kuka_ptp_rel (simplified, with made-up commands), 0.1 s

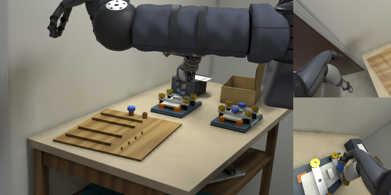R joints 34 78 -57 82 42 -57 86, 469 -642 63, 0 0 -100, 44 -90 0, 19, tips 15 27 124, 25 61 125, 6 62 125, -10 40 59, -21 40 53. L joints 86 12 -67 86 49 -97 62, 611 -4 357, 0 0 -100, -100 0 0, 96, tips 15 12 123, 21 -106 124, 4 -106 125, -13 -107 122, -28 -104 102. Torso joints 750. Base. Camera 72 1142 578, 28 -92 -29, -95 -30 6

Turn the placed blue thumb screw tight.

R: PTP_REL {A1 0.47, A2 -1.12, A3 0.49, A4 -0.51, A5 -0.44, A6 -3.52, A7 3.14}
R: GRIP(4.3)
R: SET_little({little_x -0.5, little_y 1.1, little_z -2.0})
L: PTP_REL {A1 0.01, A2 0.00, A3 0.00, A4 0.06, A5 0.00, A6 -0.04, A7 0.04}
